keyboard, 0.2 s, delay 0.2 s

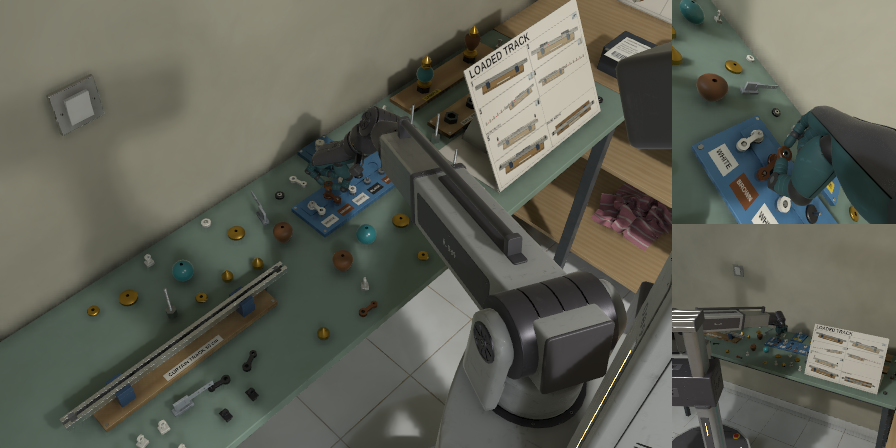R -18 1156 1148, 0 100 -2, -90 1 43, 3, tips 18 31 104, 18 65 105, 6 34 81, -9 31 73, -18 31 65. Base. Camera 1203, 0 74 67, 100 0 0

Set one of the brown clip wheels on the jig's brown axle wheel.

> f1 x2
